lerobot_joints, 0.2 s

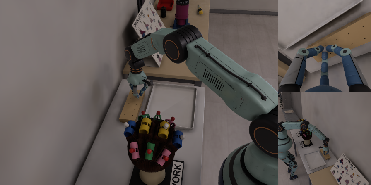R joints 40 66 57 4 53 -73, 492 -433 22, 0 0 -100, 87 50 0, 8, tips 0 -11 146, 11 6 145, -10 6 146. Torso joints 307. Base. Camera 223 491 867, 21 -73 -65, -97 -23 -5
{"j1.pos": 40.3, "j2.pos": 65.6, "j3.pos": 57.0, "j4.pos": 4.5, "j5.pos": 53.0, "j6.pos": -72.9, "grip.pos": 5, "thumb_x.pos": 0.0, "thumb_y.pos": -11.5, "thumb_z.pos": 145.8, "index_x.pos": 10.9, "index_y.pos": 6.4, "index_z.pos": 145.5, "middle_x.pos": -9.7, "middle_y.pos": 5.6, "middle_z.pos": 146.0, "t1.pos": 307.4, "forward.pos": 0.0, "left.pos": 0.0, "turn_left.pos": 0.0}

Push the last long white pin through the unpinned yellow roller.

{"j1.pos": 40.3, "j2.pos": 65.6, "j3.pos": 57.0, "j4.pos": 4.4, "j5.pos": 53.0, "j6.pos": -72.9, "grip.pos": 0, "thumb_x.pos": 0.0, "thumb_y.pos": 2.7, "thumb_z.pos": 138.0, "index_x.pos": -6.7, "index_y.pos": -3.5, "index_z.pos": 133.8, "middle_x.pos": 9.5, "middle_y.pos": -5.3, "middle_z.pos": 133.2, "t1.pos": 307.4, "forward.pos": 0.0, "left.pos": -0.1, "turn_left.pos": 0.0}
